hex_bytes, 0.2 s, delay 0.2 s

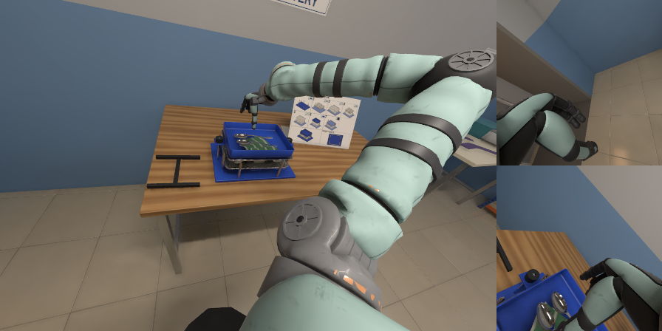R 45 266 550, -7 99 12, -48 -13 87, 59, tips 13 -11 103, 13 85 105, 5 37 62. L -535 293 -244, 0 100 0, 85 0 -53, 32, tips 12 -17 105, 18 -62 105, 4 -62 106. Base. Head -56 35. Camera 515, 12 66 74, 98 -18 0

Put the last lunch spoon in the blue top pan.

9807E47E67EF8456414378008008008008008008008008008008008008008008009A7800800800800800800800800800800800800800800
